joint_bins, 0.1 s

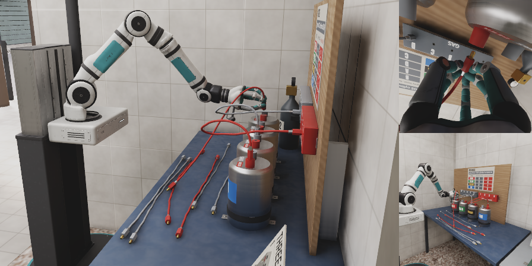R joints -27 35 106 -143 50 101, 772 238 281, 99 -1 -11, 7 84 55, 10, tips 0 -19 147, 13 4 144, 2 6 140, -7 11 144, -12 -9 144. Torso joints 605. Base. Camera 868 -1380 635, -21 93 -29, 97 23 0

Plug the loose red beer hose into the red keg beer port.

128 129 127 130 126 122 11 128 128 128 128 128 128 128 128 128 128 128 128 128 128 128 128 128 128 128
